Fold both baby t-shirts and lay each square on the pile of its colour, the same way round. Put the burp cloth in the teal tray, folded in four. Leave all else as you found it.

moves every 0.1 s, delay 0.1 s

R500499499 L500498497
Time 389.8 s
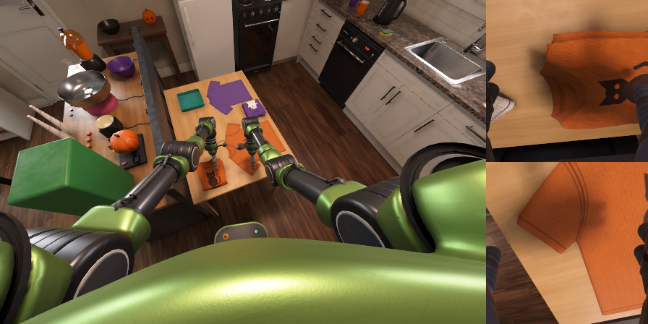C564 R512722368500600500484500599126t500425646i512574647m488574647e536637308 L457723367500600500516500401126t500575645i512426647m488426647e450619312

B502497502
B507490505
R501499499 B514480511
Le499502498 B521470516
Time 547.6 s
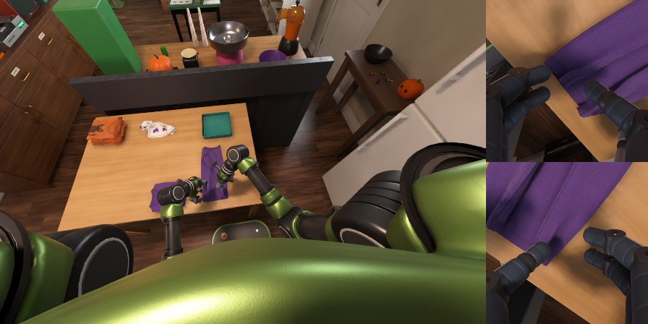C564 R476701317485599504555505584032t500475646i512524647m488524647e549655263 L449702305510599501539495592032t500525646i512476647m488476647e451648203

R497507471498479501500 L503505499498481498500t500501500i500499500m500499500
R497506477498483501500 L503505499499485499500
R497504483498488501500 L503503500500490499500
R498502491499493501500 L502502500500494500500
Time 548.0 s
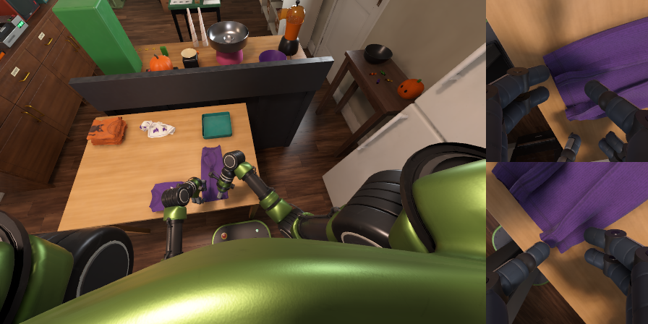C564 R475704309483599499536507593033t500474646i512524647m488524647e549655262 L450704305512599501521496598033t500526646i512475647m488475647e449647201

hold
hold
hold
R501504499502500500500 L501504499499500500500
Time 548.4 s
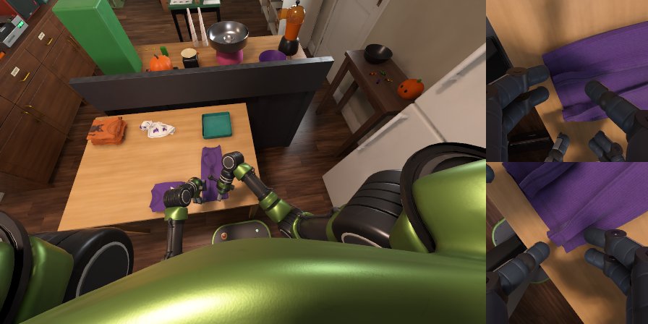C564 R475704308483598498532508594033t500474646i512524647m488524647e549655262 L451704305512599502518496598034t500526646i512475647m488475647e448647201

R501510499504501500500 L501509499498500500500
R500517499506501500500 L501516500497501500500
R500521499507501500500 L502520500496501500500
R500522498508501500500 L502522500496501500500
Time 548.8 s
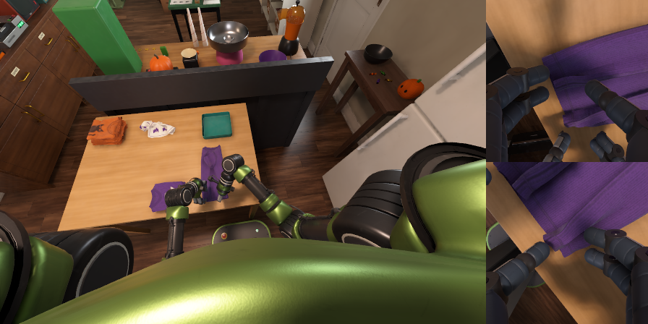C564 R475708308483598502533503594033t500474646i512524647m488524647e550655261 L451708305512599499518499598034t500526646i512475647m488475647e448647202

R500521499507501500500 L502522500496500501500
R500516499506501500500 L501517500497500501500
R501512499504501500500 L501511500
R501507499 L501506499499500500500
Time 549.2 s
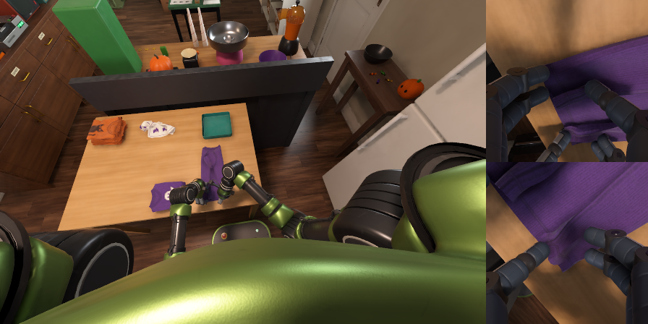C564 R475715308483598510534496594033t500474646i512524647m488524647e552655259 L451715305511599495518503598034t500526646i512475647m488475647e447649205

R501504499502501501500 L501504499
hold
R500502499501500500500t500499500
hold
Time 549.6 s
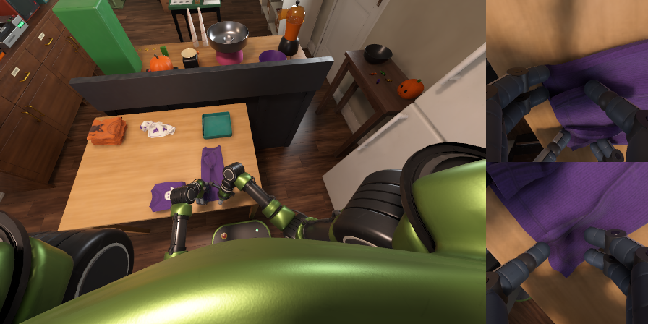C564 R475716308482598513535494593032t500475645i512524647m488524647e553655258 L451716305512599494518504598033t500526646i512475647m488475647e447649206

R500501500
hold
Rt500498501
Rt500499500i500499499m500499499 Lt500499500i500501500m500501500
Rt500500501i500499500m500499500 Lt500496499i500504499m500504499
Ri500499500m500499500 Lt500493498i500506498m500506498
Rt500502500i500498500m500498500 Lt500492498i500506498m500507498
